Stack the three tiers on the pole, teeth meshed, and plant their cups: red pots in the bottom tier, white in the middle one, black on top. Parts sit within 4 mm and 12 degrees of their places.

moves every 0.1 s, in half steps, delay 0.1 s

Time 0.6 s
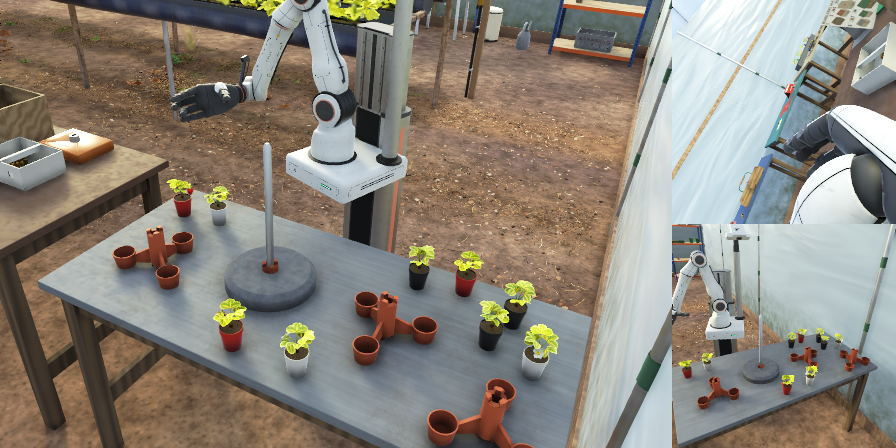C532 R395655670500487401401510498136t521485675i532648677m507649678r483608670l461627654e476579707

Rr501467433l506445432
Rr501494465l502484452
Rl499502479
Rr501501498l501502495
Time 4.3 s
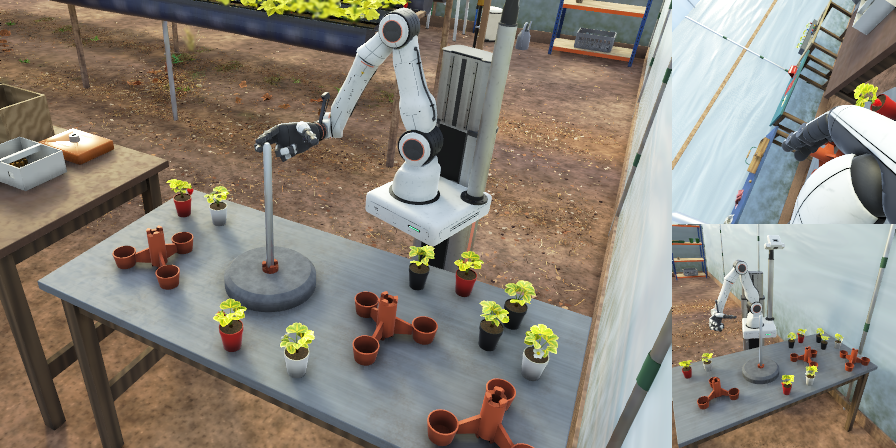C532 R465676638501487401401510497136t521484675i534649677m509649678r486557594l470555585e544599676

R500538500e502540499
R500538500e502540499
R500536500e504540498
R502530499e511538495
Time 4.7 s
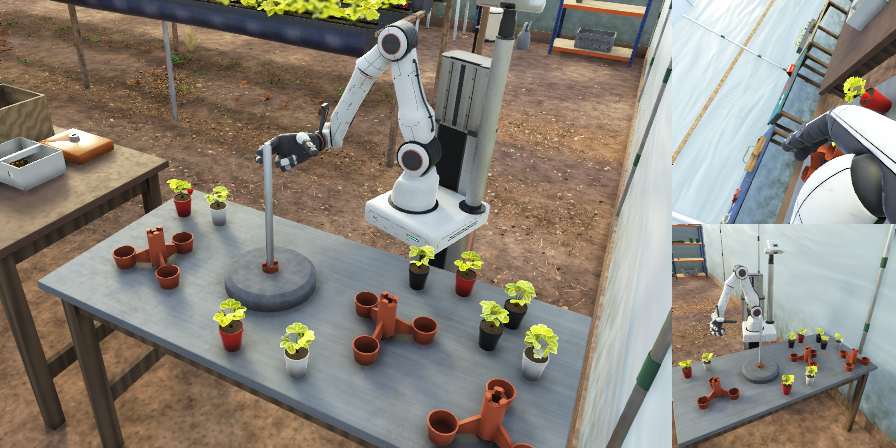C532 R465684638501487401401510497136t521484675i534649677m509649678r486557594l470555585e545608676

R502518499e512526493
hold
hold
hold
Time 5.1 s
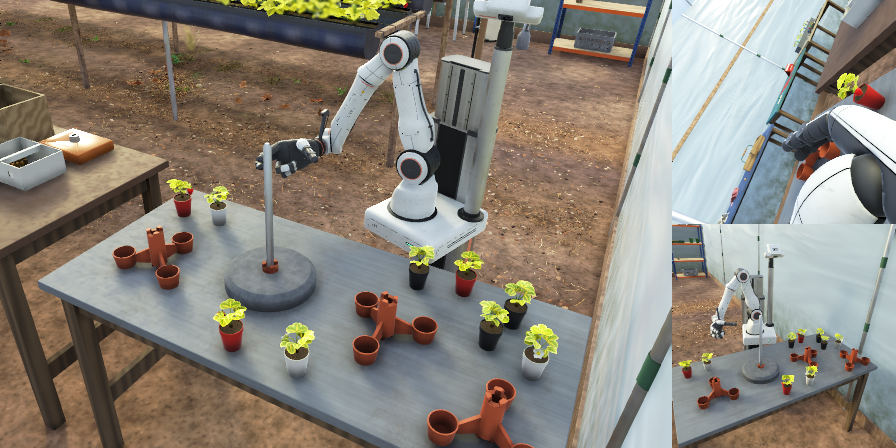C532 R465688638501487401401510498136t521484675i534649677m509649678r486557594l470555585e546611675

hold
hold
R496488486507502501500t500505501i500492501m500495500
R492476473516504502500t500510501i500486501m500489500
